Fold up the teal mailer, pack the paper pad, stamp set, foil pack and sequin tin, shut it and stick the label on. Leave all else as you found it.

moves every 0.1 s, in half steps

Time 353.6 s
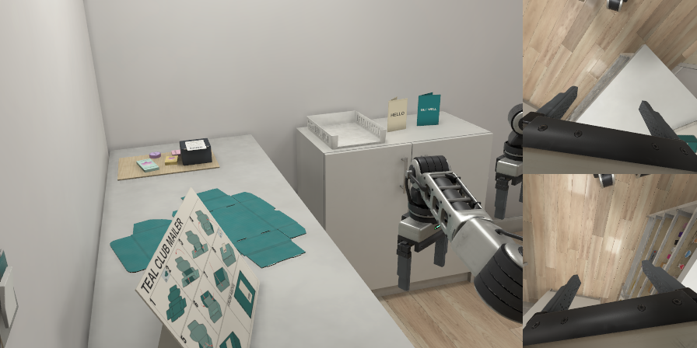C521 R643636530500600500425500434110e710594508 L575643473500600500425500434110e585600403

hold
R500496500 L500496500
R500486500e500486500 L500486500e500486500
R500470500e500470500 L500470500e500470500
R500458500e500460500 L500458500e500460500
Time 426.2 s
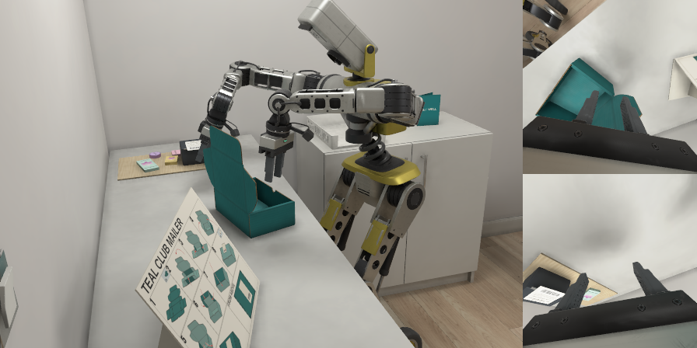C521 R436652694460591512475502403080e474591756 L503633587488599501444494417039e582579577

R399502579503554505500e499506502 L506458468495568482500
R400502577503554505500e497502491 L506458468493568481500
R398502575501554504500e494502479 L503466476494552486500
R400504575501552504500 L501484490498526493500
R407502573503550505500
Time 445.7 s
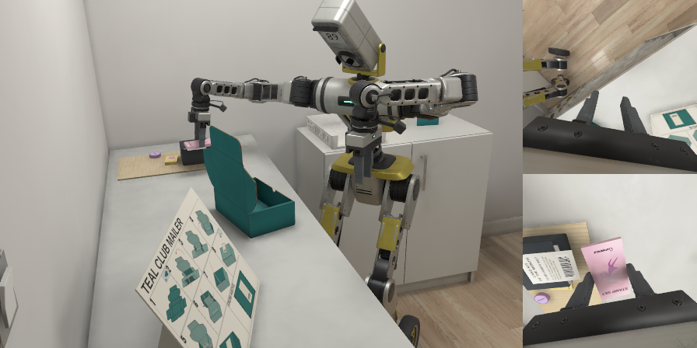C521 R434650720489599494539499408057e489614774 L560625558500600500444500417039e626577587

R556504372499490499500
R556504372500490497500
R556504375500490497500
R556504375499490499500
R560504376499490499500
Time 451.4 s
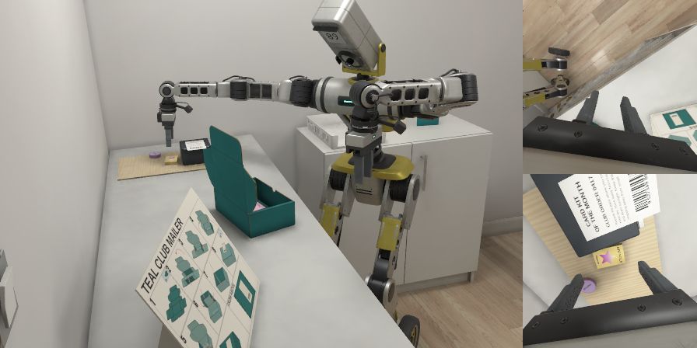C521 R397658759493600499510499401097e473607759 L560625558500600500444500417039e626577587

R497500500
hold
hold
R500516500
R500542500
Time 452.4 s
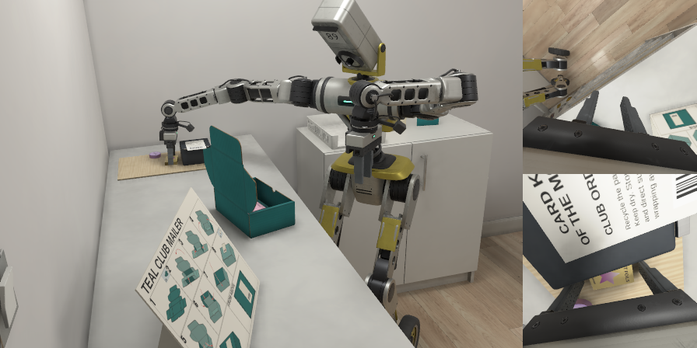C521 R397678759493600499510500400097e471608757 L560625558500600500444500417039e626577587

hold
hold
hold
hold
R500500500500500500470
hold
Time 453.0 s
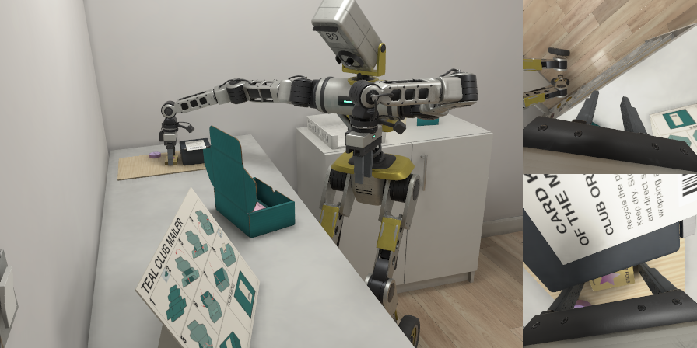C521 R397679759493600499510500400082e471608757 L560625558500600500444500417039e626577587

hold
R500502500
hold
hold
R501468499
R500430497
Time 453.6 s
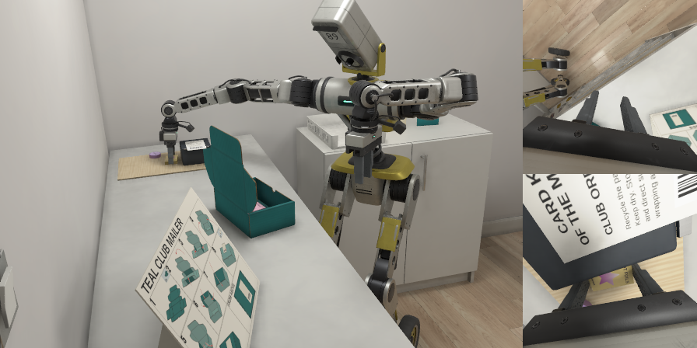C521 R397676759493600499510500401073e472608758 L560625558500600500444500417039e626577587

R500394500
R505382494
R527406465501496499500e519508520
R550440431501494499500
R564470407500492500500
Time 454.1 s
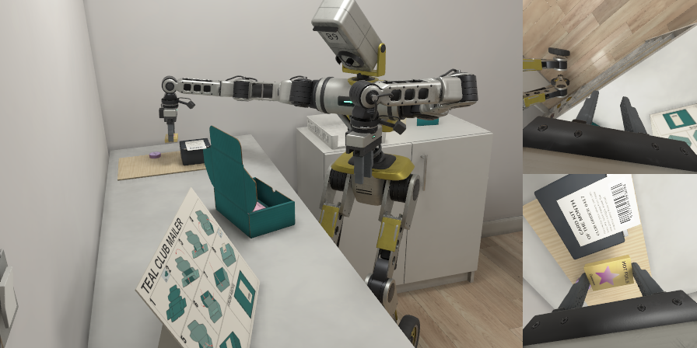C521 R402651751492600499512500401073e476609763 L560625558500600500444500417039e626577587

R575490395499488499500
R580502389499486499500
R580504386500486497500e509508508
R580504386498486496500e499504499
R580502386498486496500e491500492
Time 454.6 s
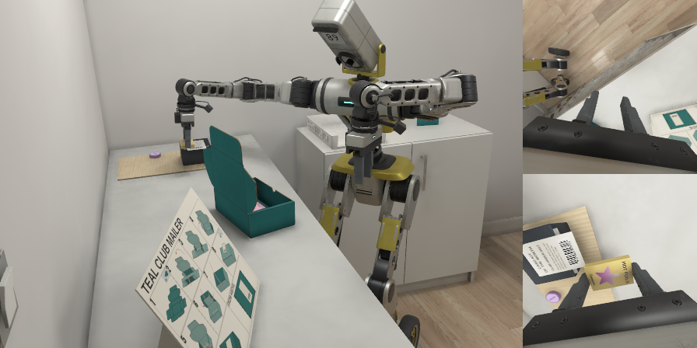C521 R423650722492600499524501403073e481611768 L560625558500600500444500417039e626577587

R579502388499486499500e484494485
R579502388499486499500e475488477
R580504386500486497500e466488466
R580504386500486497500
R579502385499484499500
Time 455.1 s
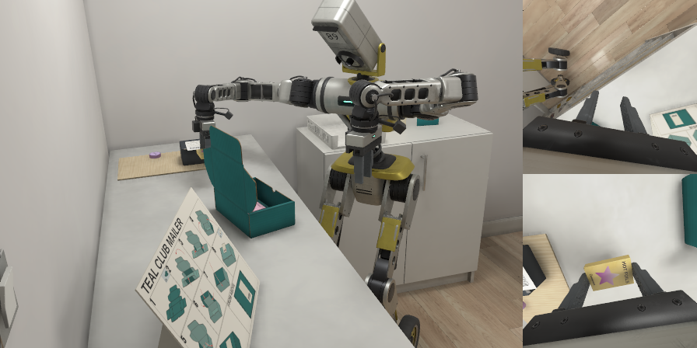C521 R444651692493600498536501407073e473608760 L560625558500600500444500417039e626577587

R577504386499484499500
R574506384499486499500
R573506382500486497500
R570506382500486497500
R569506381499488499500e468464378
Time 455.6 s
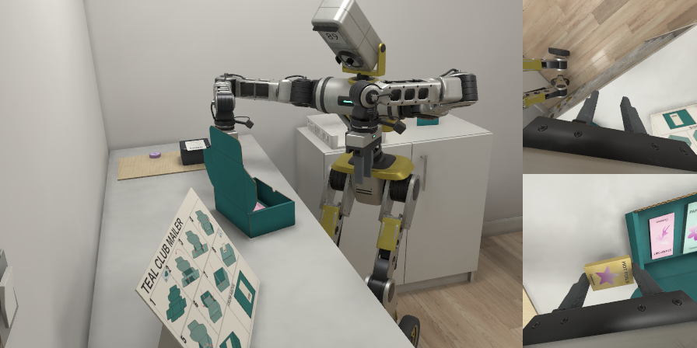C521 R464652661493600497548501412073e460599734 L560625558500600500444500417039e626577587

R569504381
R566500381
R567500380
R566502381e519480368
R565514386
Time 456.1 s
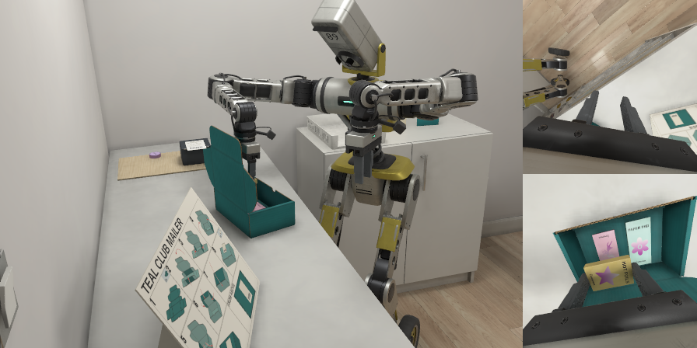C521 R482652629494600497550500414073e460592698 L560625558500600500444500417039e626577587

R558532396
R537572431
R516608471
R503602494e504544484
R499570501e502528491
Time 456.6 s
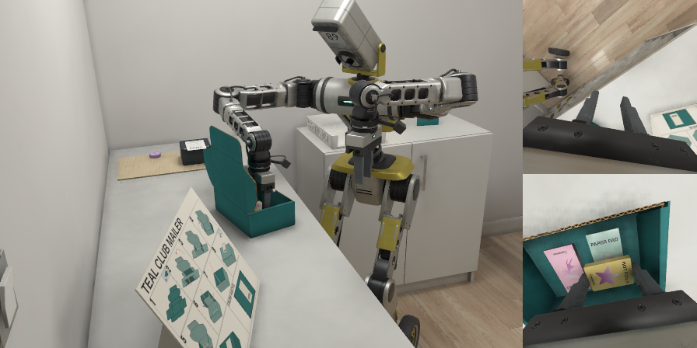C521 R490672614494600497550500414073e466600680 L560625558500600500444500417039e626577587

R500536500e503512494
hold
hold
hold
R499500501500500500518
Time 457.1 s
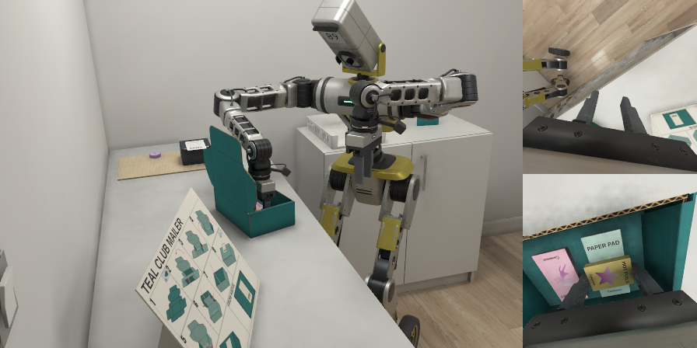C521 R490676614494600496550500414073e466601679 L560625558500600500444500417039e626577587

hold
hold
hold
R500496500
R500470500
R500436500
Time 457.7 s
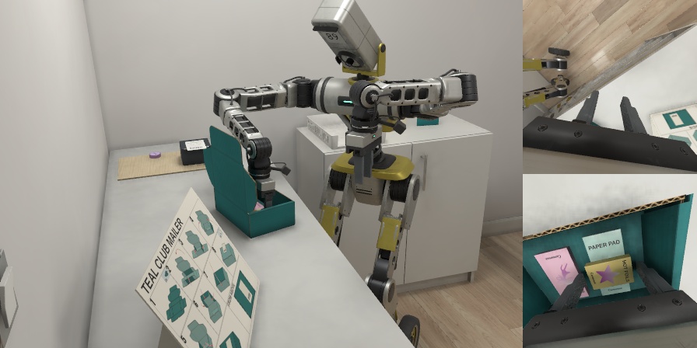C521 R490674614494600496550500414091e466600680 L560625558500600500444500417039e626577587

R496406507
R488392522
R467418557e479462567
R447460593e470482600
R435490612501502501500e471502620
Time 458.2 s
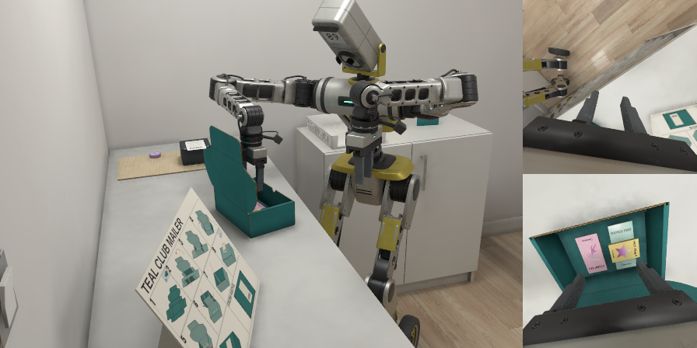C521 R483653626494600496551500414091e461591695 L560625558500600500444500417039e626577587

R433498615501506501500
R434502616503520508500
R434502616503536514481
R434500616504544517500
R431498616502546518500
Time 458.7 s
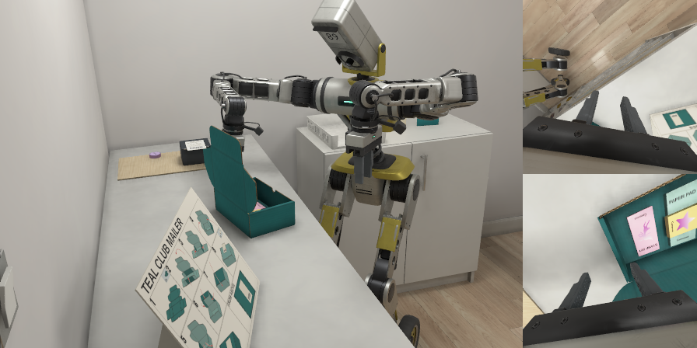C521 R465652657484599499529504404072e459596728 L560625558500600500444500417039e626577587

R431498616504546520500
R431498616505546518500
R427498612505546518500
R422500611504546517500
R421500609502546518500
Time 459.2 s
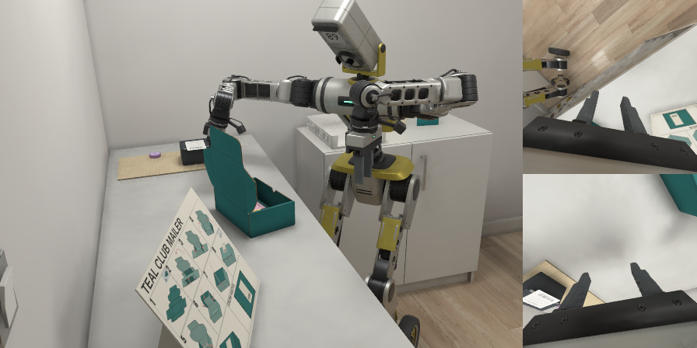C521 R446651687471595511486507401072e468604753 L560625558500600500444500417039e626577587

R420502608504544520500e540526554
R418502607505544518500e536528544
R418500607505546518500
R418500607504546520500
R418500607502544518500
